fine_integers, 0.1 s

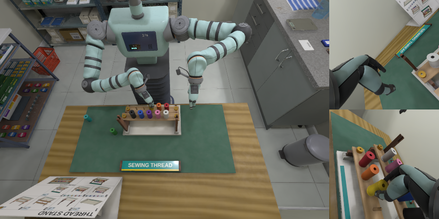R 375 46 136, 0 0 -100, 82 57 0, 12, tips 13 22 104, 12 57 105, 5 38 53. L 447 270 267, 0 -1 -100, -100 0 0, 25, tips 12 -13 104, 12 -65 105, 5 -36 62. Base. Camera 830 178 913, -48 -5 -88, -1 100 -5
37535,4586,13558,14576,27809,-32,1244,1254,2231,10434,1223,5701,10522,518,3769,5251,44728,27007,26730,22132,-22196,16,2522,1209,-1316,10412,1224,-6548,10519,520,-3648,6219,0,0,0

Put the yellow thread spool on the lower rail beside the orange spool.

37534,4574,12998,14570,27812,-34,0,1321,4118,9843,1588,3805,9937,517,3721,5318,44728,27002,26730,22136,-22200,9,2498,1219,-1363,10416,1226,-6548,10517,522,-3673,6152,-5,-3,0
